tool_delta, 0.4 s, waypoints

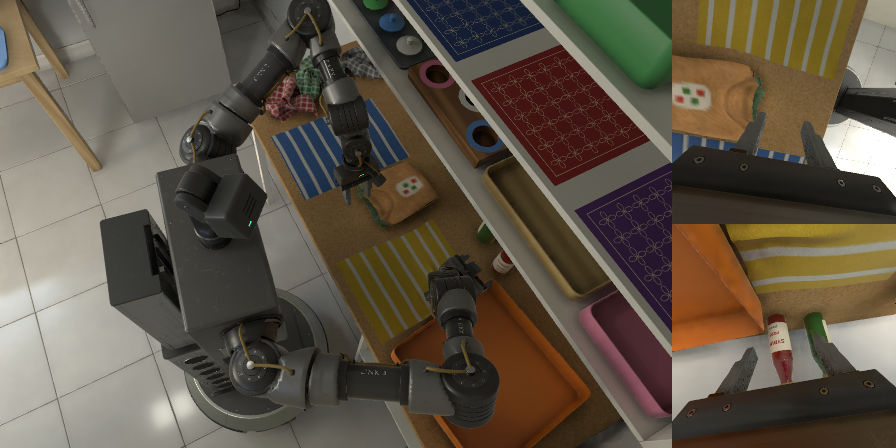R 400 1224 463, 60 66 45, -60 0 80, 78. L 89 1184 662, 9 98 -19, -89 -1 -46, 49. Base. Camera 2175, 2 90 44, 100 -2 0

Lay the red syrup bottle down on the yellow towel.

R466477537498488499500 L500500500 B500500500
